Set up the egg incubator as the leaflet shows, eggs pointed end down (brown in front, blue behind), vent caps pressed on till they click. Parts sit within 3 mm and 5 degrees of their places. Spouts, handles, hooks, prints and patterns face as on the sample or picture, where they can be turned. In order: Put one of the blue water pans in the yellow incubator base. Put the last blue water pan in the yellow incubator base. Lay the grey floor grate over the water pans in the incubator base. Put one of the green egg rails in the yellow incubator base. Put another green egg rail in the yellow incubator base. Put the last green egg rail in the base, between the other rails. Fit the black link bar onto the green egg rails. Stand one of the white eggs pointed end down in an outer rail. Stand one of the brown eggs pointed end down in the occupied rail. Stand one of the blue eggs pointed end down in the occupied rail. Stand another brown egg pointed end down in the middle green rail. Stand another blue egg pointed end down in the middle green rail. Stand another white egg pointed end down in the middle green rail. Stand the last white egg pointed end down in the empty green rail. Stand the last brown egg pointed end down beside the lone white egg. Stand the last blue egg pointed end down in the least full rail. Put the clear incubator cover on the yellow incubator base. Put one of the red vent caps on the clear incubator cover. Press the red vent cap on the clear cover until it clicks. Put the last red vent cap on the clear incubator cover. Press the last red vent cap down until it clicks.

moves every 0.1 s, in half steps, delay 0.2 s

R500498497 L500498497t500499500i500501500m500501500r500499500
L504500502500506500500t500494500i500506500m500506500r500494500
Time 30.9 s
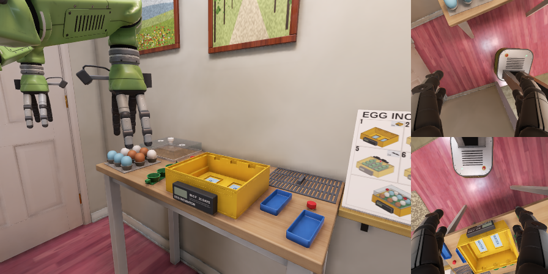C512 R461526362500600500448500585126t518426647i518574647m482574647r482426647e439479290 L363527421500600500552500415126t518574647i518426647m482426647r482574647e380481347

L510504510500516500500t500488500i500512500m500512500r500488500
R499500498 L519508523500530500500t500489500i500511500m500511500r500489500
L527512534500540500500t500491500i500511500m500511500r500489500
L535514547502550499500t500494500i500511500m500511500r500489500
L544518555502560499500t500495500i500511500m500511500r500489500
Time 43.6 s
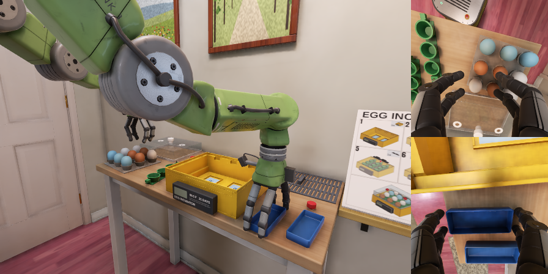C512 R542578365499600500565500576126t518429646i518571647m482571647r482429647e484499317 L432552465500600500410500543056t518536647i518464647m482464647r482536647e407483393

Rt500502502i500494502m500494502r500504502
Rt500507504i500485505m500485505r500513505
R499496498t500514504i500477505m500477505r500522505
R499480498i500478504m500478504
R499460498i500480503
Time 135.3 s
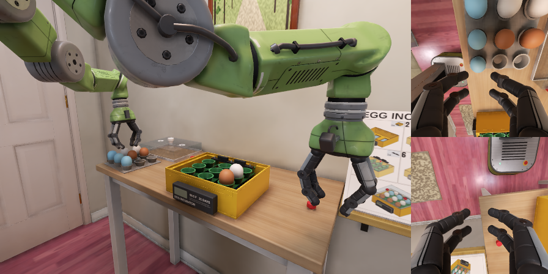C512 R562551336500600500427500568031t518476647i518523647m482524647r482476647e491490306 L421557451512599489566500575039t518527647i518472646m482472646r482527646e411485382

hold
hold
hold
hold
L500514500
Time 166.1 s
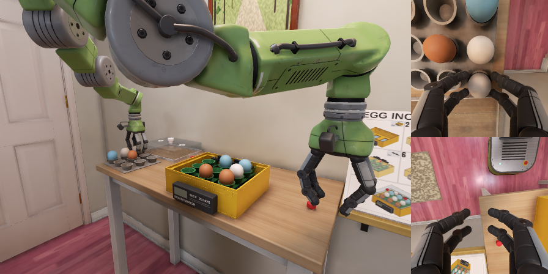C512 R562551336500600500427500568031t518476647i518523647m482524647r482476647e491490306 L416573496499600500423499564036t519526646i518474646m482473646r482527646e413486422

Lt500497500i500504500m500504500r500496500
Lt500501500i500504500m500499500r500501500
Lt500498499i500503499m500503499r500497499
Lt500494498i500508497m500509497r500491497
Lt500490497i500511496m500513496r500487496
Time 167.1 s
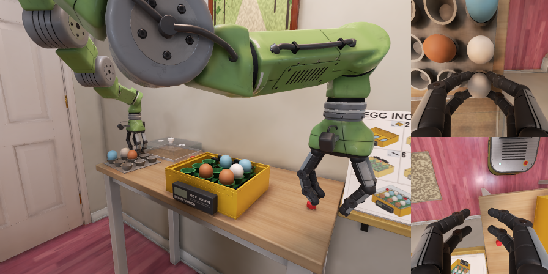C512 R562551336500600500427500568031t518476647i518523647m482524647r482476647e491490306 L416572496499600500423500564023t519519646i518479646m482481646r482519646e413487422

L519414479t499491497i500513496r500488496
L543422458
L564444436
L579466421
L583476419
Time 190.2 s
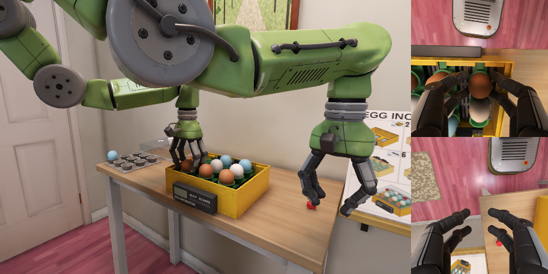C512 R562551336500600500427500568031t518476647i518523647m482524647r482476647e491490306 L489560405500600500420500560038t518527646i518473647m482473646r482527646e419500373

L486418508
L458432529
L428460550
L409484563501502502500
L406496566
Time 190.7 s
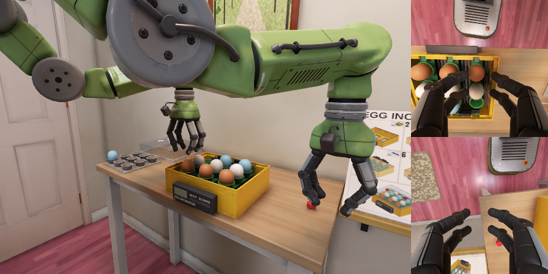C512 R562552336500600500427500568031t518476647i518523647m482524647r482476647e491490306 L485545408500600500420500560038t518527646i518473647m482472646r482528646e417496373

L404500567501502502500
L404500567
L404500567501502502500
L406500566
L406500566
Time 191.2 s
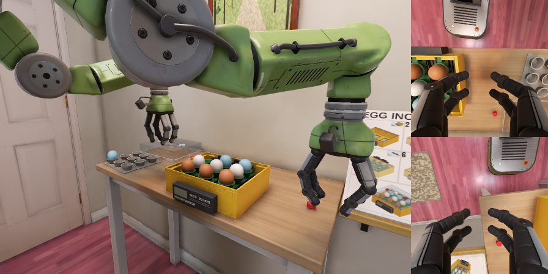C512 R562551336500600500427500568031t518476647i518523647m482524647r482476647e491490306 L462543424500600500421500562038t518527646i518473647m482472646r482528646e410494369

L404498567501502502500e507486510
L403500567
L404500567
L406502566503502501500
L406504566
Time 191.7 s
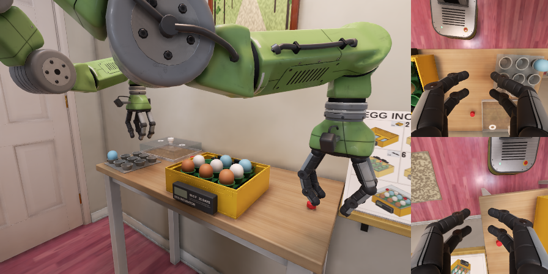C512 R562551336500600500427500568031t518476647i518523647m482524647r482476647e491490306 L438542442500600499422501563038t518527646i518473647m482472646r482528646e411492371

L406508566
L406514566
L407524563501502502500
L411536562
L422554553
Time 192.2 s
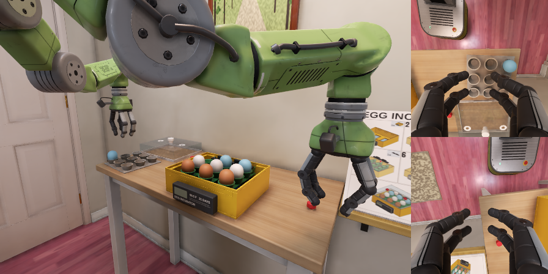C512 R562551336500600500427500568031t518476647i518523647m482524647r482476647e491490306 L415544459501600500423501564038t518527646i518473647m482472646r482528646e411491383

L437566542
L459566526
L479554513
L492532501
hold
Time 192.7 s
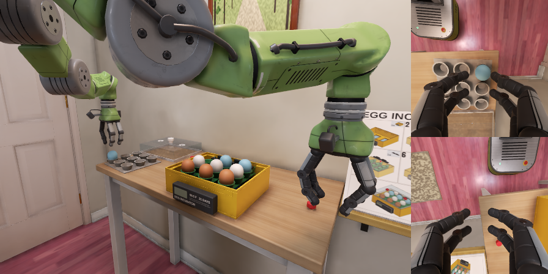C512 R562551336500600500427500568031t518476647i518523647m482524647r482476647e491490306 L397558471500600499423501564038t518527646i518473647m482472646r482528646e407493395

L501500497
hold
L499502498
L500514500
L500528500
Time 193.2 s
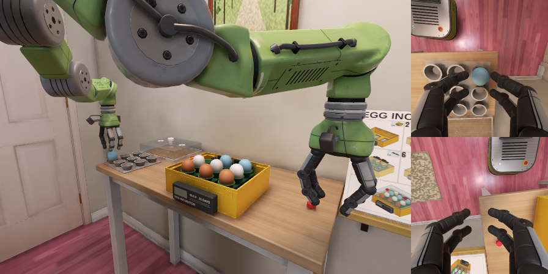C512 R562551336500600500427500568031t518476647i518523647m482524647r482476647e491490306 L397562472500600500423500564038t518527646i518473647m482472646r482528646e407494396

L500536500500502500500
L499536498
L499530498
L498522496
L499510498
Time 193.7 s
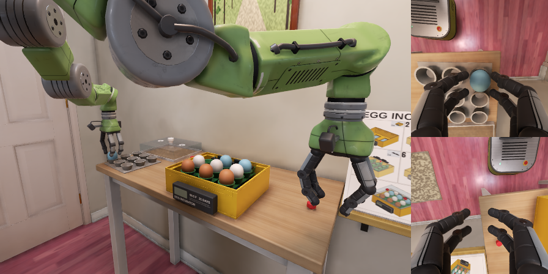C512 R562551336500600500427500568031t518476647i518523647m482524647r482476647e491490306 L397569472500600500424500565038t518527646i518473647m482472646r482528646e407496397

hold
hold
Lt500498500i500503500m500502500r500498500
Lt500496500i500505500m500507500r500492500
Lt500496500i500505500m500510500r500490500
Lt500496500i500505500m500504500r500496500
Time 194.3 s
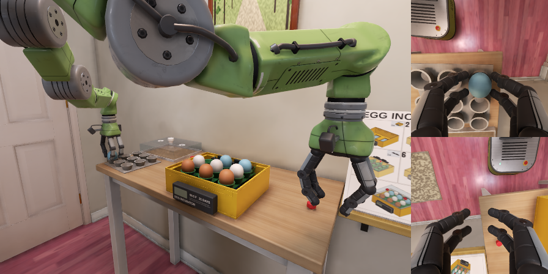C512 R562551336500600500427500568031t518476647i518523647m482524647r482476647e491490306 L397572472500600500424500565037t518527646i518473647m482473646r482527646e407496397

Lt500496500i500505500m500504500r500496500
Lt500496500i500501500m500499500r500501500
Lt500498500i500504499m500504499r500496499
Lt500495498i500510496m500510497r500490497
Lt500491496i500516494m500516494r500484494
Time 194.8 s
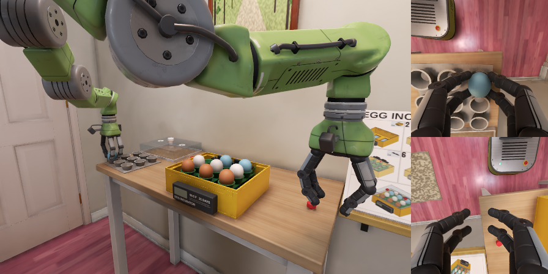C512 R562551336500600500427500568031t518476647i518523647m482524647r482476647e491490306 L397572472500600500424500565027t519521647i518478647m482479646r482521647e407496397

Lm500514495
L499494498t500494498i500510497m500507498r500491497
L499476498r500492498
L501454497
L510430493
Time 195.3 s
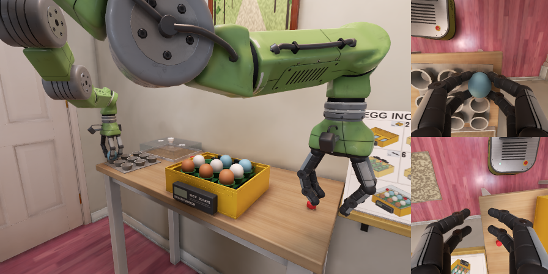C512 R562551336500600500427500568031t518476647i518523647m482524647r482476647e491490306 L397572472500600500424500565025t519521646i518480646m482482645r482518646e407496397

L523416488
L553424475500498500500t500492497i500512496m500509497r500489496
L580442464i500514495m500511496r500488495
L599464456t499491497r500487495
L605476455i500515495m500511496r500488496e519494464
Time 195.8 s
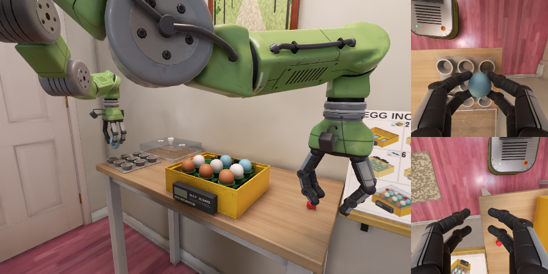C512 R562551336500600500427500568031t518476647i518523647m482524647r482476647e491490306 L404554469500600501423499564025t519521646i518480646m482482646r482518646e408494393

L607482455
L606484453499498498500
L606484453
L606484453499498498500
L609484454
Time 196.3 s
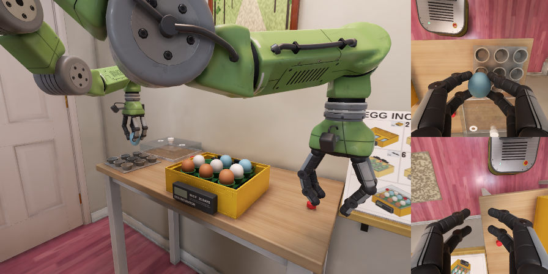C512 R562551336500600500427500568031t518476647i518523647m482524647r482476647e491490306 L431548458499600501423499563025t519521646i518480646m482482645r482518645e413493383

L608486452497498499500
L606484453
L607484455499498498500
L607484455
L606484453499498498500
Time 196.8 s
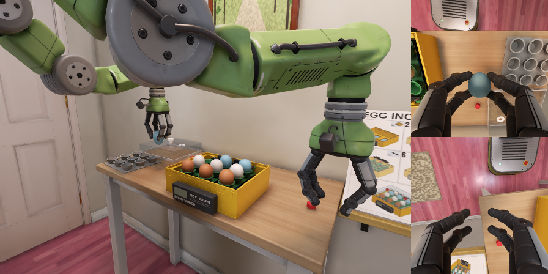C512 R562551336500600500427500568031t518476647i518523647m482524647r482476647e491490306 L459544446499600501422499562025t519521646i518480646m482482645r482518645e418493381

L606484453
L607486455
L607488455499498498500
L605496455
L591522459
